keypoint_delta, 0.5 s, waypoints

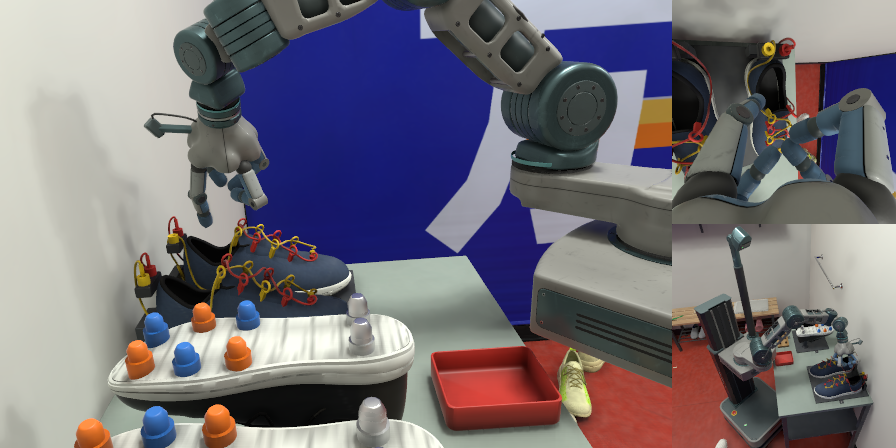R -187 239 801, -12 89 44, 73 -22 65, 38, tips 0 -48 168, 21 0 124, 0 9 128, -20 0 124. Base. Camera 433, -2 34 94, 100 7 0

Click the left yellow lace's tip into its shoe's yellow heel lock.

R500500500477507479523493521t500454490i500500500m500487492r500500500 B500500500
